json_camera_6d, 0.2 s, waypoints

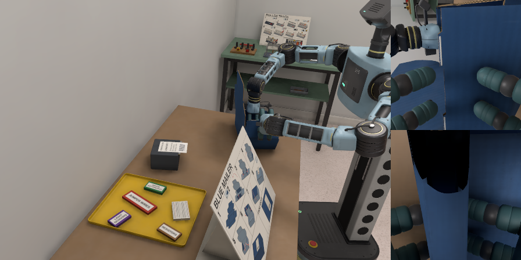R 285 -26 1693, -4 87 49, 0 49 -87, 6, tips 19 -12 108, 19 10 107, -19 10 107, -19 -12 107. L 291 -29 1414, -2 -7 100, -4 100 7, 33, tips 19 25 109, 19 -25 109, -19 -25 109, -19 25 109. Base. Camera 795, 4 -87 -49
{"right": {"position": [0.285, -0.026, 1.693], "rotation": [0.999, 0.036, 0.022, 0.002, 0.488, -0.873], "gripper": 0.006, "thumb": [0.019, -0.012, 0.108], "index": [0.019, 0.010, 0.107], "middle": [-0.019, 0.010, 0.107], "ring": [-0.019, -0.012, 0.107]}, "left": {"position": [0.291, -0.029, 1.414], "rotation": [0.999, 0.038, 0.018, -0.039, 0.997, 0.068], "gripper": 0.033, "thumb": [0.019, 0.025, 0.109], "index": [0.019, -0.025, 0.109], "middle": [-0.019, -0.025, 0.109], "ring": [-0.019, 0.025, 0.109]}, "base": [0.000, 0.000, 0.000]}

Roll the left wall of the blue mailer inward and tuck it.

{"right": {"position": [0.285, -0.016, 1.696], "rotation": [0.999, 0.029, 0.019, 0.002, 0.493, -0.870], "gripper": 0.003, "thumb": [0.019, -0.011, 0.107], "index": [0.019, 0.010, 0.106], "middle": [-0.019, 0.009, 0.106], "ring": [-0.019, -0.010, 0.106]}, "left": {"position": [0.291, -0.058, 1.455], "rotation": [0.999, 0.037, 0.018, -0.039, 0.988, 0.149], "gripper": 0.033, "thumb": [0.019, 0.024, 0.109], "index": [0.019, -0.024, 0.109], "middle": [-0.019, -0.024, 0.109], "ring": [-0.019, 0.025, 0.109]}, "base": [0.000, 0.000, 0.000]}
